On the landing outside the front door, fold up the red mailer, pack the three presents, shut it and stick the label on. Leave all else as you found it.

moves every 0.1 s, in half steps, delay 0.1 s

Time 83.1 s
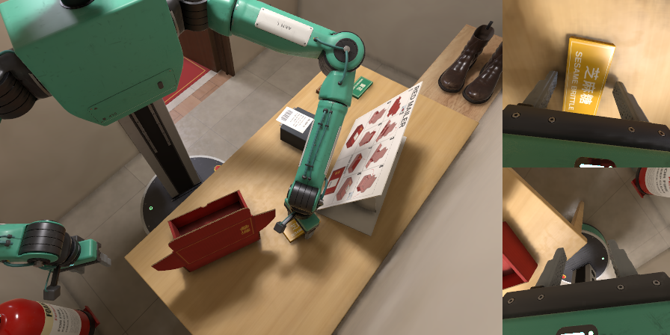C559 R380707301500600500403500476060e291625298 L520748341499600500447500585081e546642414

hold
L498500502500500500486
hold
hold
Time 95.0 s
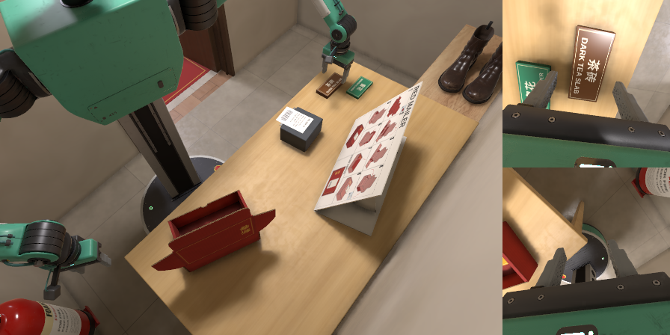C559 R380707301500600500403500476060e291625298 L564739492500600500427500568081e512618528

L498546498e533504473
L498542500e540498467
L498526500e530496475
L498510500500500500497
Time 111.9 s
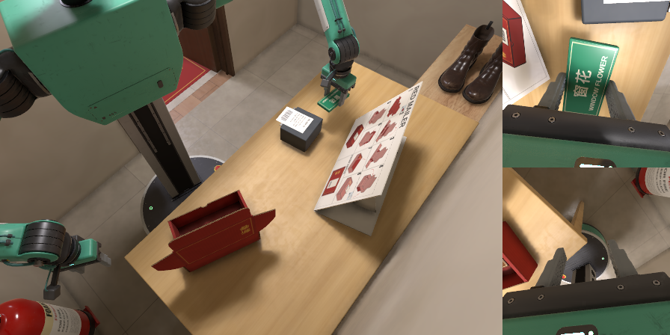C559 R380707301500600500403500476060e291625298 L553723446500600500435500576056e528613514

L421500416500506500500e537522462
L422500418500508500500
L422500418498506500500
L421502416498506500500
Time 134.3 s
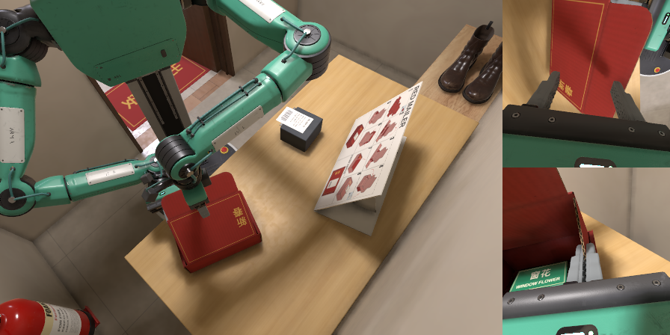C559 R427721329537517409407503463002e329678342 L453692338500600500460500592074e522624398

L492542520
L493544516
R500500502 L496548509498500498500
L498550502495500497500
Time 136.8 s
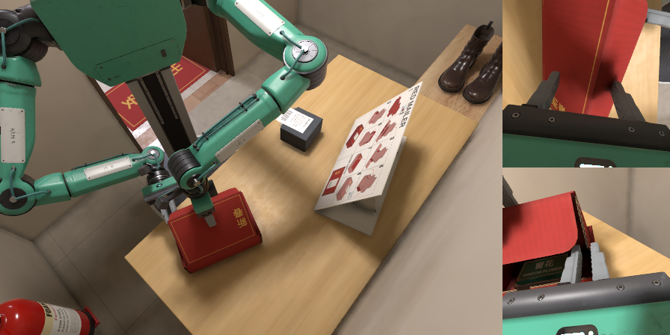C559 R423720336537519409407503463020e326678343 L453710338503600493461508592074e521632398

R441496463524482519500e410418478
R454498456525482521508e420416480
R469496451525482523500e437416480
R487498446527482523509e457418478
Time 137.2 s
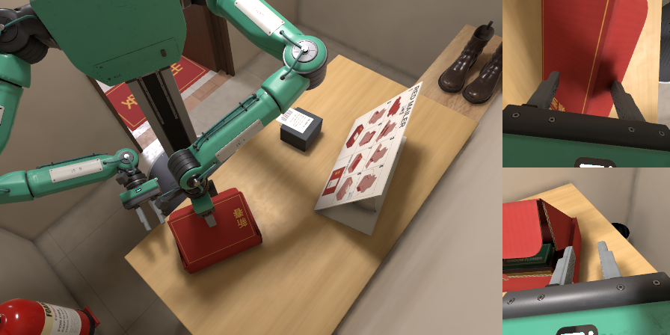C559 R412718330544539419413497451034e309663339 L453710338503600493461508592074e521632398

R503498438527482521500e477422476
R519498433527482521510e497428474
R530498430527482521500e518430470
R534498430527482521510e536426466
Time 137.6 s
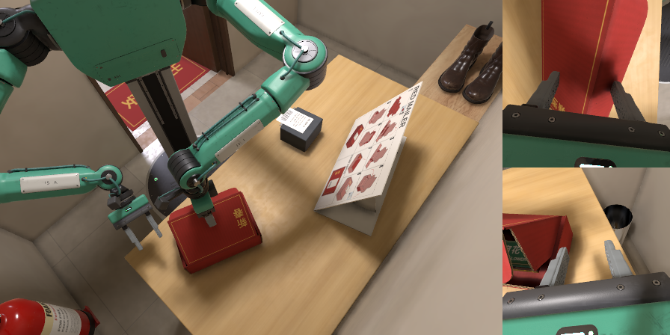C559 R412718318546560435421495439053e304647334 L453710338503600493461508592074e521632398

R536498429527482521500e550426465
R537498431527482521510e558422465
R538500435527482523500
R543508440525482523509 L500502500
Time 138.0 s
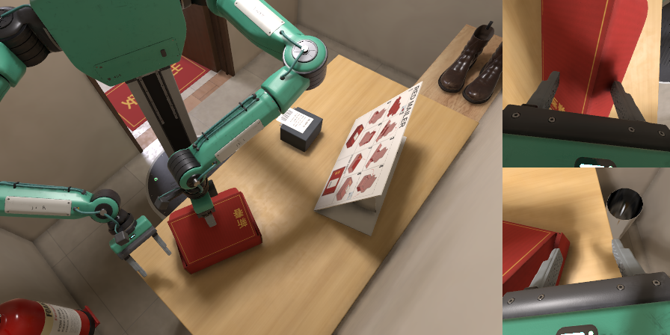C559 R420718301542579456432496427073e317628326 L453710338503600493461508592074e521632398

R551516449525482521500
R561528459527482521507
R572540471527482521500
R578550484525482521506
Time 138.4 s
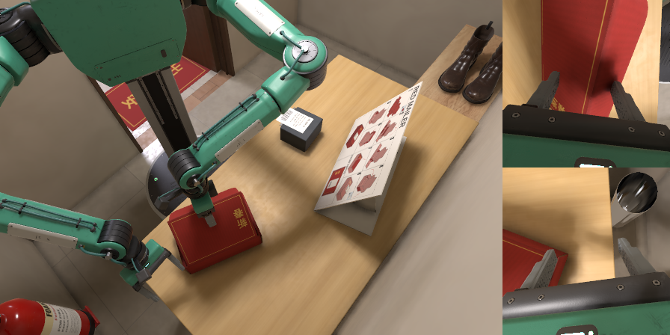C559 R432722290533591477442501418089e340623322 L453710338503600493461508592074e521632398

R580558494525482521500
R576560501523484520505
R568560510520486516500
R543550520515490511500
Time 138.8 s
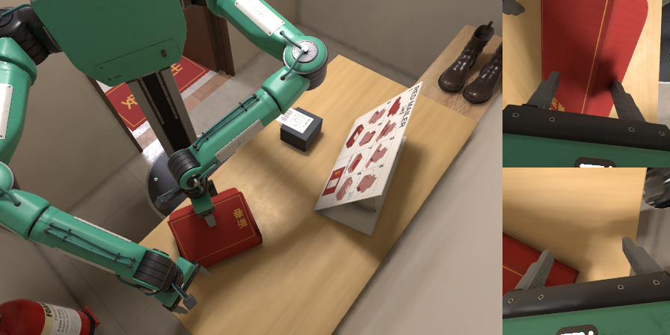C559 R448733288521598497452508413100e364638326 L453710338503600493461508592074e521632398

R512536530508494507500
R490524533e500504500
R485520534e487494497
R487514527 L498508500493500497489
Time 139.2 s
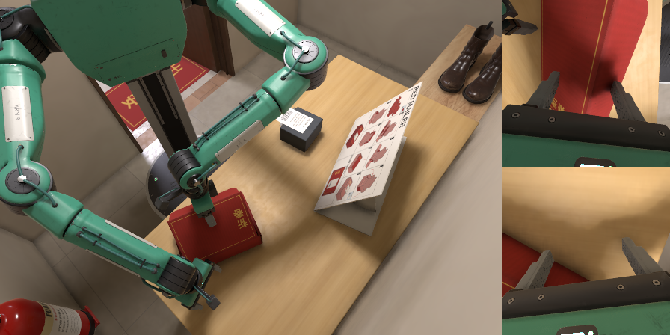C559 R451740293517598504455511411100e368641327 L453710338503600493461508592074e521632398

L495518503487500495500
L493524506482500493492
L495526507478500490500
L497526505473500489495
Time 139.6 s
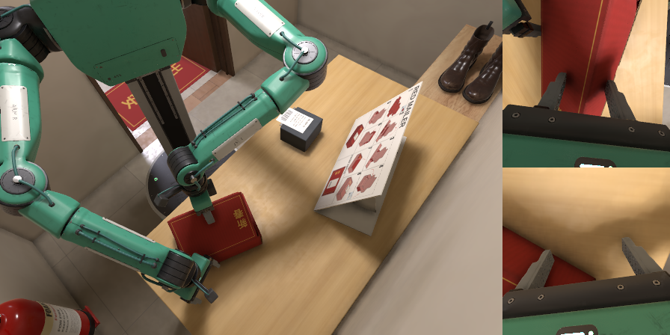C559 R450741296517598503455511412099e366641327 L452713339506599486462515591056e521633399

L497526505469500486500
L499524504469500486497
L499524504469500486500e493516497
L497524505471500488500
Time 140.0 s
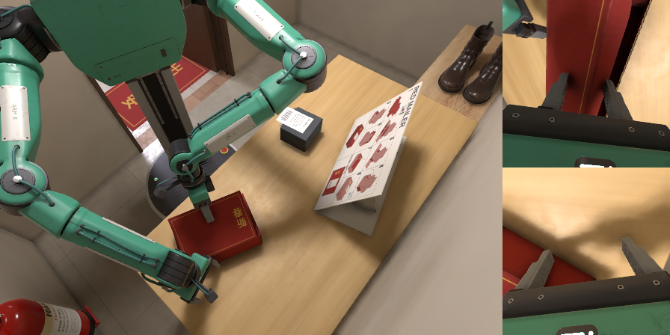C559 R450741296517598504455511412099e366641327 L452718340515592464465539585049e521636399

L497526505473500489500
L497526507478498490500
L498528509480498492500
L497522507487500495500
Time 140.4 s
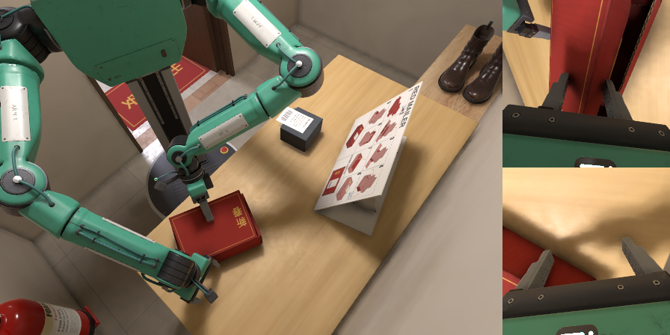C559 R450741296517598504455511412099e366641327 L451722342522583449468556577050e519642399

hold
L498504502498500500500
hold
hold
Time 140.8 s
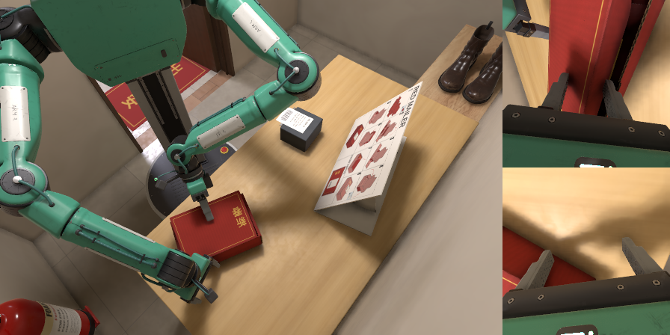C559 R450741296517598504455511412099e366641327 L451724342523580445469560574050e519643399

hold
L497506507513500505509
L494506511527500511517
R499502504 L495504513531500514500
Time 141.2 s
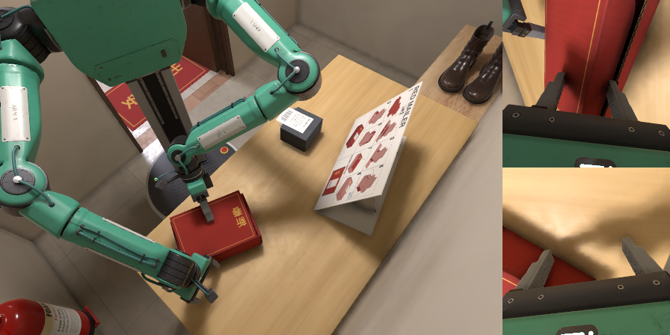C559 R450741296517598503455511412099e366641327 L450725343521584450468554578067e519643399

L495504513531500514507e506480499
L495508515533500513500
L493510516533500513505
L493512518533500513500
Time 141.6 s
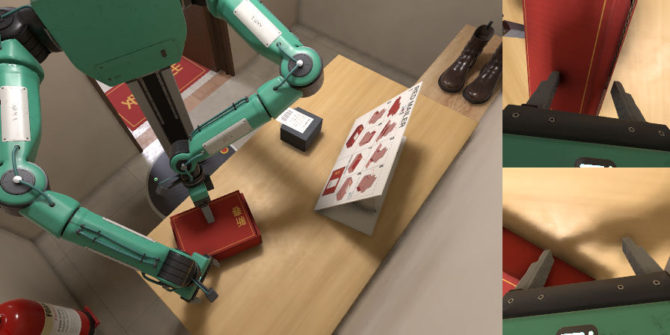C559 R450742297517598503455511411100e366641327 L449726346512596473463529588080e520639399

R498492498 L493514516531500514500
R492456491498502498500 L495518513530500514500
R482416483496504499496 L496520509527500513500
R470398482494508499500e451420480 L497520507518500508500
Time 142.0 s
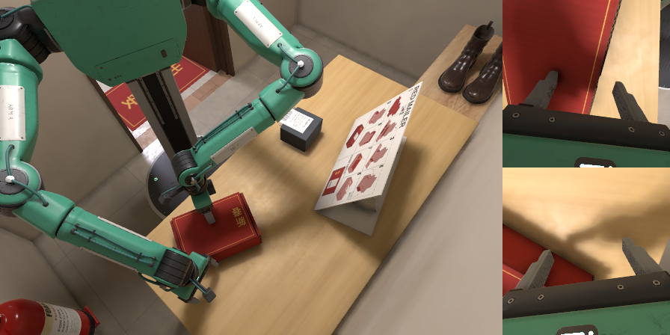C559 R448733295518598501454510412096e362635325 L448728348502600494462507592080e519641399

R454402487492510500489e441416482 L499520504511500504500
R434420495488514500500e427418484 L498518502507500503500e496508499
R413438506482518502488 L498516502
R402450512480520502500 L498514502
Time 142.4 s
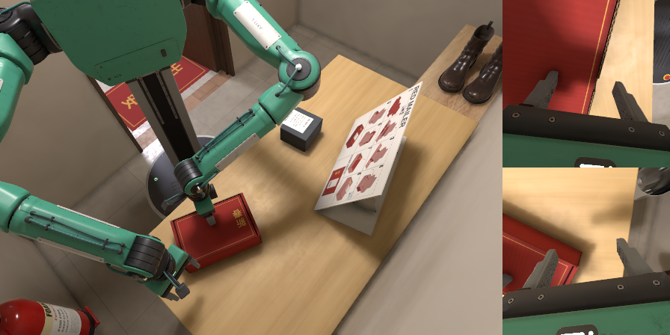C559 R435716293517598490445501416073e347617322 L448731348500600499461501592079e519642399

R399454513480522502487
R397458513480522504500e408458509 L500514502504500501500
R405462514480520504500e400488513
R438476509486512503500e435504510
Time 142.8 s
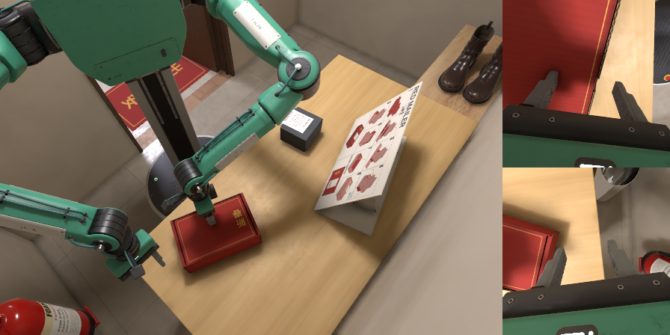C559 R417707296513596475435490425060e332609323 L448731348500600499461501592079e518642399

R476492503e472508504
Re500502500
hold
hold
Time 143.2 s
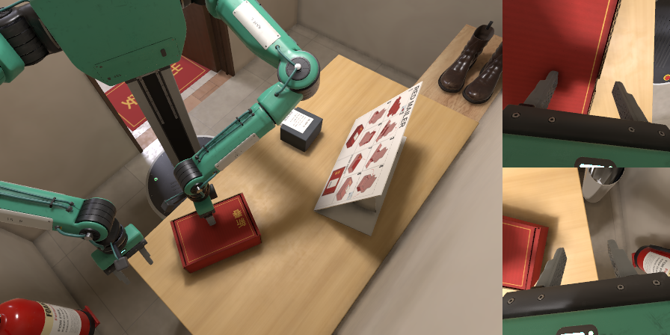C559 R412705297512595471432486428060e323609324 L448731348500600499461502592079e518642399

hold
hold
R500502500
hold
R500502500
R500502500
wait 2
L498488502
L498464502
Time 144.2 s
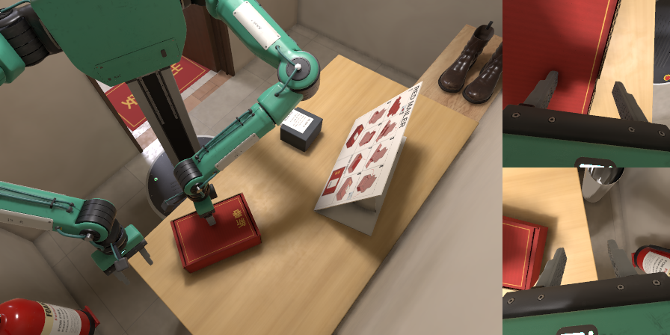C559 R412705296512595471432486428060e324609324 L448731348501600499461502592079e518643399

L500442502
L501442504
L500462502
hold
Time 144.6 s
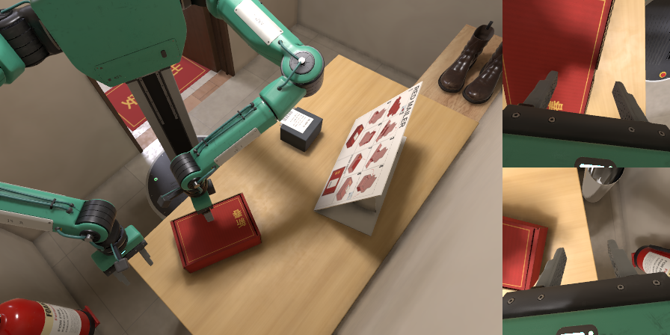C559 R412705296512595471432486428060e323609324 L448721348500600500461500592080e520638399

hold
hold
R523502530511510502492 L538500525491500494493e532486526
R544502556522520506484 L577500545481498490486e562476554
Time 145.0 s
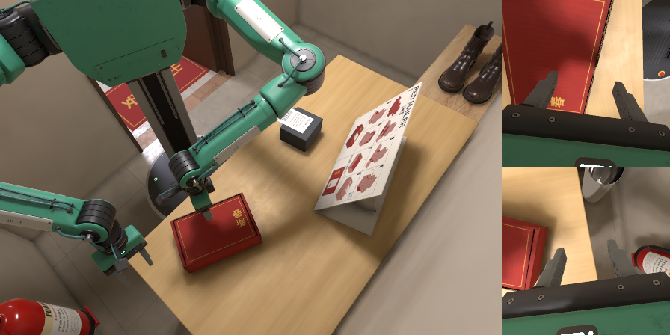C559 R412705296511595472432487428060e325609324 L449719348500600500461500592080e523636400

R560500571528524508500 L599498555475496489500e577474574
R562500571528524508492 L599500555477498488494
R557502570528524508500 L593498554477498488500
R550500563526524507500 L593498552477498486493
